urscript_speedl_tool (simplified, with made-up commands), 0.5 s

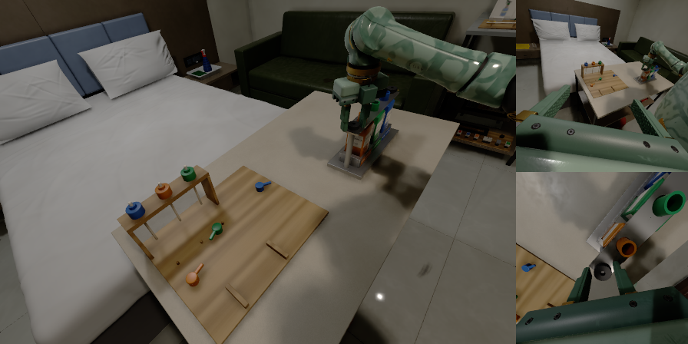R 209 346 534, 0 100 0, 98 0 19, 39. L -18 85 -228, -25 35 90, 97 6 25, 110. Base. Camera 509, -8 67 74, 99 12 0

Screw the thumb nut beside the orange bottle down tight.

right: speedl(in_tool([0.000, 0.000, -0.001, 0.00, 0.00, -1.97]), a=5)
right: rq_move(164)
left: speedl(in_tool([0.000, 0.000, 0.000, 0.00, 0.00, 0.00]), a=5)
left: rq_move(0)
set_base([0.000, 0.000, 0.000])
